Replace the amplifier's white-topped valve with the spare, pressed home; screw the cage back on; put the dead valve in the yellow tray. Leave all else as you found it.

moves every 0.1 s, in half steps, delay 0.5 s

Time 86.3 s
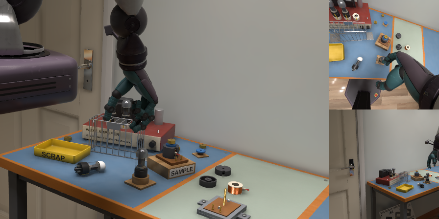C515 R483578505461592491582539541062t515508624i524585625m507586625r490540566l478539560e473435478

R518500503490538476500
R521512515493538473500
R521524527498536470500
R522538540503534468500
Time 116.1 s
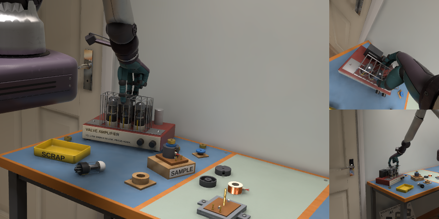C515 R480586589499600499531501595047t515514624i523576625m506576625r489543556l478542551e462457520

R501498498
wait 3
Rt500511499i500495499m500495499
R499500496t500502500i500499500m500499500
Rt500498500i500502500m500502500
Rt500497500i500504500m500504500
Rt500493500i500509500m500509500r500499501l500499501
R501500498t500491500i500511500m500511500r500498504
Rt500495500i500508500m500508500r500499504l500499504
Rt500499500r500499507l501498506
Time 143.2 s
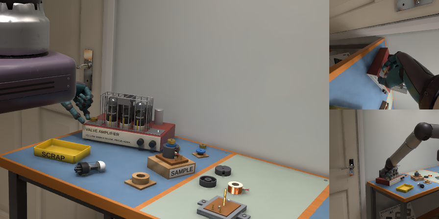C515 R448605594561577480532500595014t515523624i517561624m507544574r490540566l478539560e372508519

R513498462i500497499
R499498468i500495499
R490498478i500494499
R478498491i501493499
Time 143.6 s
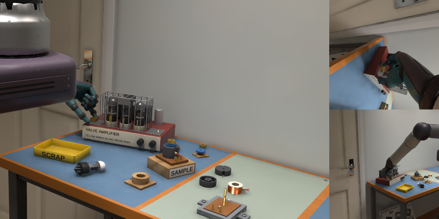C515 R454605592561577480532500595023t515523624i514578626m507544574r490540566l478539560e374508520

R472500504i501493499
R468500517i501494500
R468502530500498500500i501496500
R475502536
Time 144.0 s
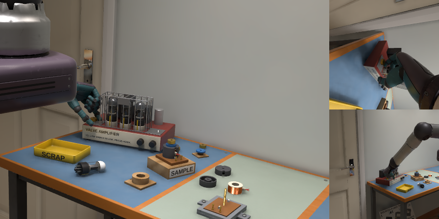C515 R455605587561577480532499595022t515523624i514576625m507544574r490540566l478539560e372508518

R485500537i500505501
R503498530i500508502
R515498519i499510502
R525498506i499511502
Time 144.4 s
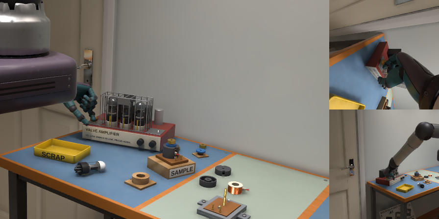C515 R450605589561577480532499595015t515523624i516563624m507543574r490540566l478539560e371508517

R536498492i498513502
R540500478i498510502
R534500469
R524500463i499499500
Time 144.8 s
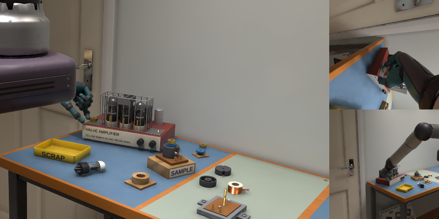C515 R448605594561577480531499595015t515523624i517563624m507544574r490540566l478539560e372509519

R514498467i500496499
R513498491i501494499
R512498516i501493499
R497498539i501494499
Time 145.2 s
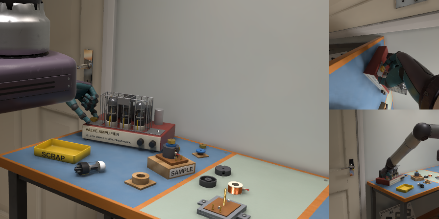C515 R454605592561577480531500595022t515523624i514578627m507544574r490540566l478539560e374508520

R481498544
R478498533i500498500
R485498516
hold
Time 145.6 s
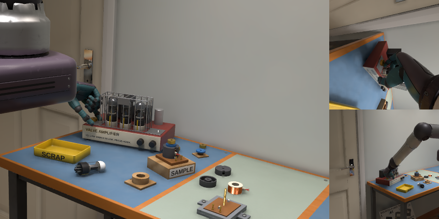C515 R456605590561577480531499595020t515523624i515574626m507544574r490540566l478539560e373508520

hold
hold
R501498498
R501498498499500502500
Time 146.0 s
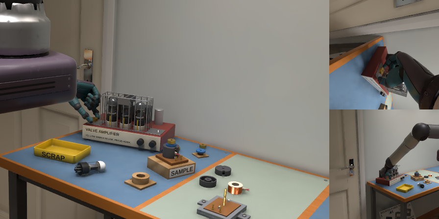C515 R453605596561577480531500595019t515523624i515570625m507544574r490540566l478539560e375509522

hold
hold
hold
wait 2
R490498493501500498500
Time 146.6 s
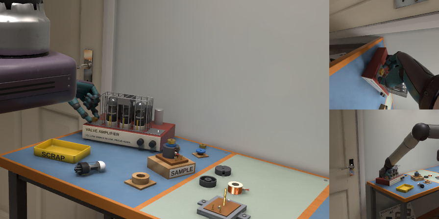C515 R453605596561577480531500595019t515523624i515570625m507544574r490540566l478539560e376508522

R481498486
R491498483
R508498479
R524498474
R527498466
R525498459
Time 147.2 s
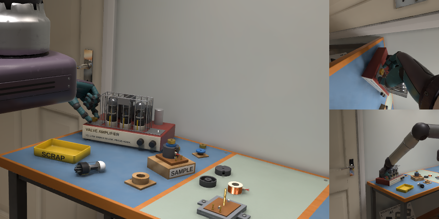C515 R452605596561577480531500595019t515523624i515570625m507544574r490540566l478539560e375509521

R514498460i501493499
R500498466i501492499
R488500478i501493499
R478500491
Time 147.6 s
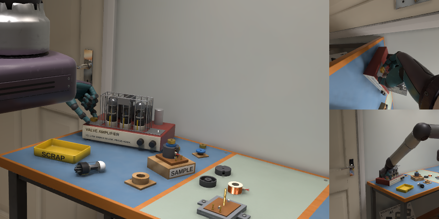C515 R453605594561577480531500595021t515523624i515575626m507544574r490540566l478539560e374508520

R472500504i500498500
R470500516
R471500527i500502501
R478500533i500504501
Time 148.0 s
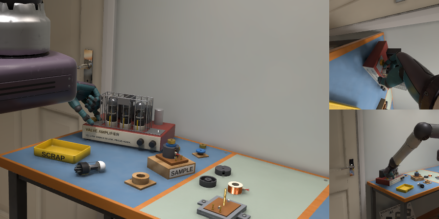C515 R455605588561576480531500595018t515523624i515570625m507544574r490540566l478539560e372508518

R487500536i500508501
R503498532i499510501
R517498528i499512502
R529498521i499513502
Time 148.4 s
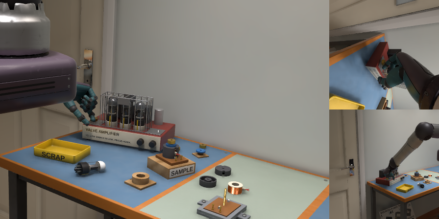C515 R450605589561576480532500595015t515523624i515563624m507544574r490540566l478539560e371508517

R536498513i498516503
R534498506500496500500i497519503
R521500500500488500500i498507501
R507498496500478500500i500496500
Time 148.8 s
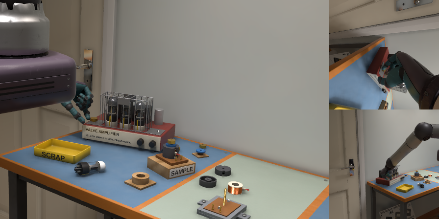C515 R448605594561577480531500595014t515523624i516562623m507544574r490540566l478539560e373508519

R500498494500470500500i501493500
R500498494500464500500
R500498492500458500500i500497499
R500498492500458500500
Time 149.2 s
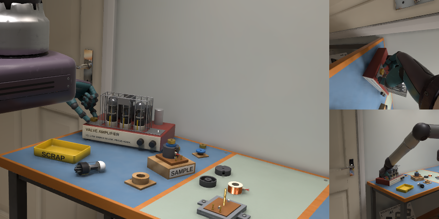C515 R453605596561577480530500595022t515523624i515577626m507544574r490540566l478539560e375508522

R498500491502460501500
R500500494502466501500
R502500494500472500500e490520491
R502498494500478500500
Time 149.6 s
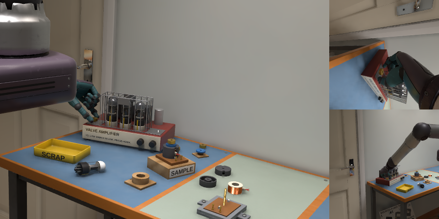C515 R453605596564576491514500599019t515523624i515571626m507544574r490540566l478539560e374509520

R502498494500484500500
hold
hold
hold
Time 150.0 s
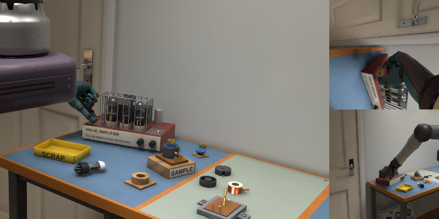C515 R453605596564576507490500599019t515523624i515570625m507544574r490540566l478539560e372511519

hold
hold
hold
hold
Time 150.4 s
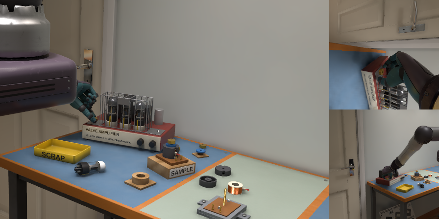C515 R453605596564576511483500599019t515523624i515570625m507544574r490540566l478539560e371513518

Rt500505500i500496500
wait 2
Rt500504500i500496500
Rt500504500i500496500
Rt500504500i500496500
Rt500504500i500501500
Rt500503499i501496499
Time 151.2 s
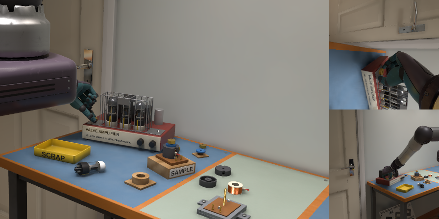C515 R453605596564576511483500599013t515528624i515567625m507544574r490540566l478539560e371513518

Rt501511497i502488497m500500498r500501498l501500498
Rt501518493i503480493m500500497r500500497
R500500500500510500500t501520493i503479493m500500497l501500497
R499500502500528500500t501513496i502486496m500500497r500500497
R499500504500544500500t500507498i501492498m500500497r500500497l501500497
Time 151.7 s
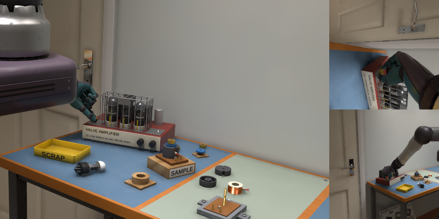C515 R453605596564576511483500599007t516532624i516565625m507544574r490540566l479539559e371513518

R498498506500554500500t501507498m500500497r500500497
R498498506499558502500t501509497i501490497m500500497r500500497l500500498
R501498504500558500500t502510497m500500497r500500497l500500498
R501498504500558500500t503512497i501490497m500500497l500500498
R501498502500558500500i502490497m500500497r500501498l500501498
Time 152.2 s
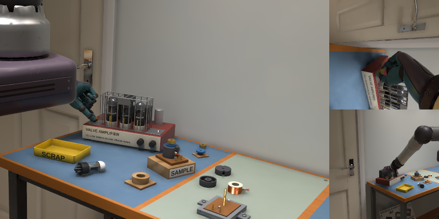C515 R453605596564576506491500600006t515532624i515563625m507544570r490540562l479539557e372511519

R501498502500548500500t504514496i502489497m500500497l500501498
R500498500500530500500i502488497m500501498
Rt504514496m500501498r499501499l500501499
Rt504515495i501488496
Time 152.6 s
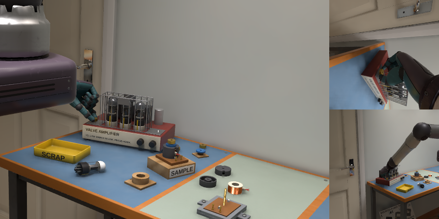C515 R453605597562577485523500597007t514531624i515563625m507544567r490540559l479539554e376508522

R501498496500502500500i502487496r500501499l500501499
Rt505517495i502485495r500501499
Rt505518494i503482494
Rt504515495i502486495
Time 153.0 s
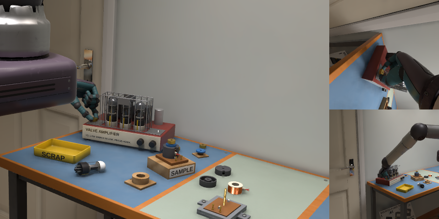C515 R453605597557577470547500588007t514532624i516563625m507545563r490541557l479541552e379509525

Rt501505499i500495499
Rt500499500i500501500
Rt500497500i500503500
Rt500495500i500505500
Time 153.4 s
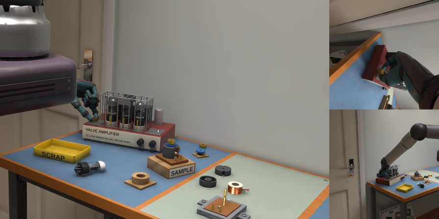C515 R453605597557577470547500588007t514532624i515563625m507545563r490542556l478542551e379509525

Rt501483500i500516500m500499505r500498503l501498502
Rt501485500m500499506r500498506l501498505
Ri500510500r500499505l500499504
Rt501496500i500502500m499500506r500500503l500499503
Rm499500506r500500502l500500503
Rr500500502
Rr500500502l500501503
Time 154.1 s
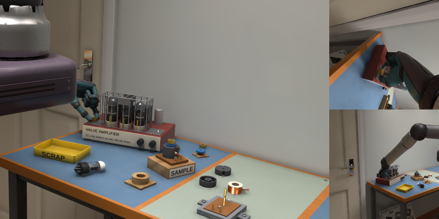C515 R453605597556577469547500588022t514522624i515574626m507544565r490541557l479540552e379509525

R501494498r500500502l500500502
R501480498r500500502
R501460498r500500502
R501428496l501500501
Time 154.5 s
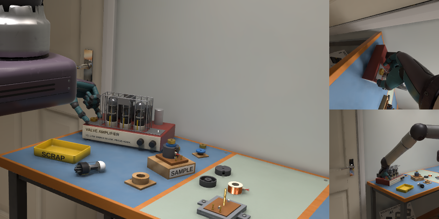C515 R453605597557577469547500588032t515514624i515579625m506544573r490540562l478539556e379509525

R503400497
R514378494502498507500
R529372488502496513500
R554386481506492523500
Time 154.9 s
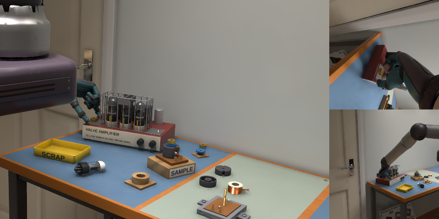C515 R453603597556577469548500588032t515514624i515579625m506544574r490540565l478539559e379507525

R576412475507488531500
R592442471509486538500
R599464469511484541500
R597480468513484541500
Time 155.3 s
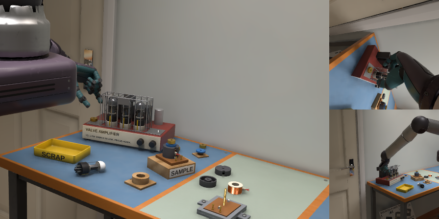C515 R454588597555578470547500588032t515514624i515579625m506544574r490540566l479539560e380491523

R592488471513484539500
R583490475512486537500
R576492477511488533500
R573492478510488530500
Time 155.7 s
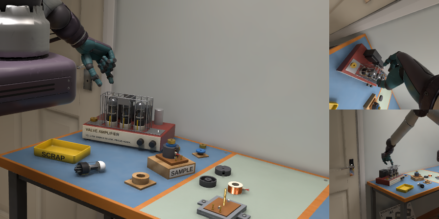C515 R466574593542588477541505591032t515514624i515579625m506544574r490540566l479539560e400467524

R571494479510488530500
R571494479510490530500
R571494479510490530500e699518413
R575496479510490530500e692538403
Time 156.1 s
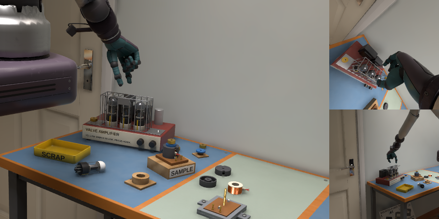C515 R480574589524596485531507595032t515514624i515579625m506544574r490540566l479539560e435452521

R580502476511488534500e693566391
R589510474511486539500
R596524472513486541500
R598538471513486541500
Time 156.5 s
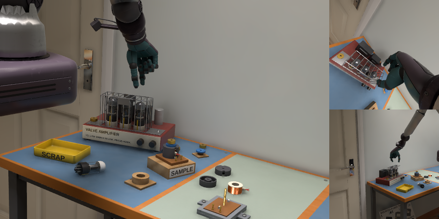C515 R491573586508599491524507597032t515514624i515579625m506544574r490540566l479539560e468451510

R590562472512486537500
R574584476510488530500
R551600482508492523500
R531608488
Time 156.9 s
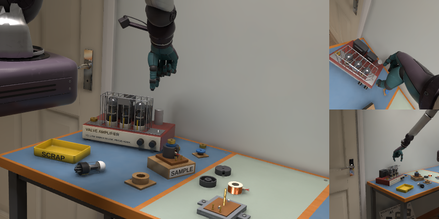C515 R503575583490599496516505599032t515514624i515579625m506544574r490540566l479539560e498463491

R514608494502498507500
R503606497
R499598498
R499588498
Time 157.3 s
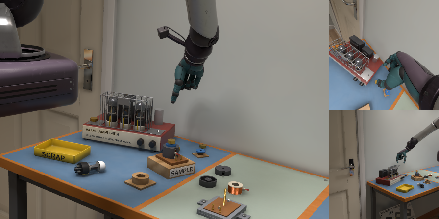C515 R517587578469595501507501600032t515514624i515579625m506544574r490540566l479539560e515488480

R499566498
R499546498
R498524499
hold
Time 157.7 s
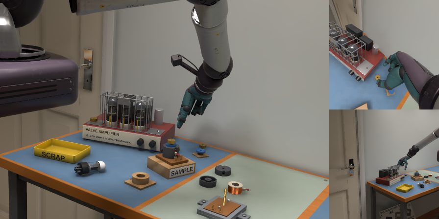C515 R519603578466594502506500600032t515514624i515579625m506544574r490540566l479539560e518505481

hold
hold
hold
R499498498
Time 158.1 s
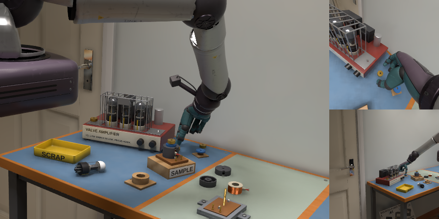C515 R519614578466594502506500600032t515514624i515579625m506544574r490540566l479539560e518512482

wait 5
R498498499
R496498499
hold
hold
hold
R498508501502500501500t500505500i500495500
R497518503
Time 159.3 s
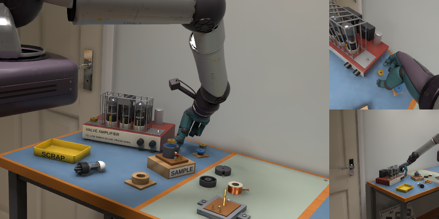C515 R519614578466594502506500600032t515514624i515579625m506544574r490540566l479539560e518513482

R497522503t500505500i500495500
R495520503t500504500i500495500
Rt500504500i500495500
R498506499t500504500i500495500
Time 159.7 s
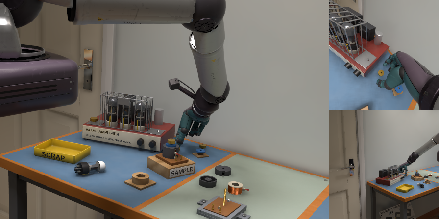C515 R519615578466594502506500600031t515515624i515578625m506544574r490540566l479539560e518513482

Rt500504500i500495500
Rt500504500i500495500
Rt499505500i499495500
Ri500495500
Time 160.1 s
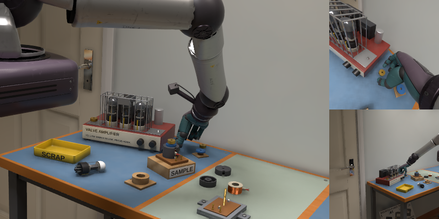C515 R518618579466594502506500600022t515521624i516572626m506544574r490540566l479539560e518516483

Rt499505500i500494500
Rt499506500i500494500
Ri500494500
Rt499506500i500497500
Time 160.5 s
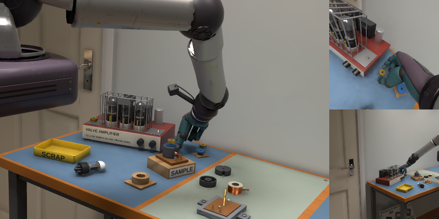C515 R518618578466594502506500600016t516524625i516566626m506544574r490540566l479539560e518516483

Rt500507498i501494498
Rt500512496i502489496m500500497r500500497l500500497
Rt501516495i503484494
R499498498i503486495r500500497
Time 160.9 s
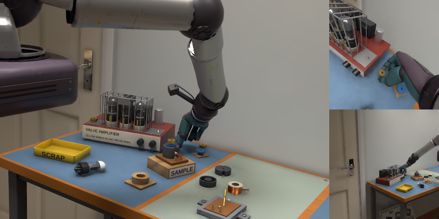C515 R518618578466594502506500600010t516527625i515561626m506544574r490540566l479539560e518516483

R499492498t500516496i502485495m500500497r500500497l501500498
R499484498m500500497r500500497l501501498
R498478499t501512497i501490497m500500497l501501498
R498478499t502508498i501493498m500500497r500500497l500500498
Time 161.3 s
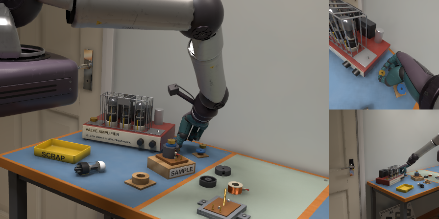C515 R518618578466594502506500600008t516528625i516559626m506544572r490540564l479540558e518516483

R498484499m500500497r500501497l500500498
Rm500500497r500501498
Rl500501499
Rr499502499
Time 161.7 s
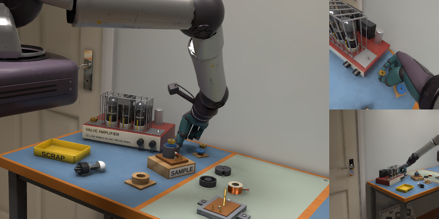C515 R518617578466594502506500600008t514529625i516560626m506544569r490540561l479540555e518515482

hold
hold
hold
R499482498
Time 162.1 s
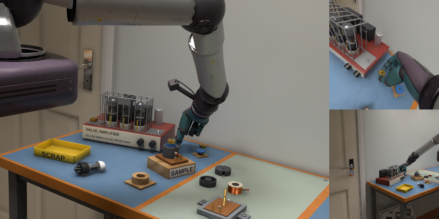C515 R518615578466594502506500600009t516528625i515560626m506544565r490542558l479541553e518513482

R499462498
R492434500500496500500
R481416501500490500500
R461416505500480500500
R446428507500472500500
R437452508500468500500
R441474508498470499500
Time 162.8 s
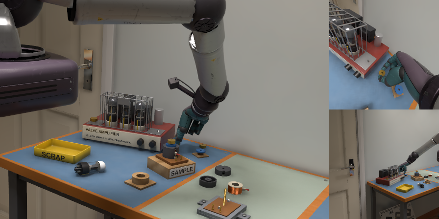C515 R518610578466594502505500600009t516528625i515560626m506544565r490542557l478541553e518509482

R452498507500476500500
R465518504499482502500
R479530502
R490530499
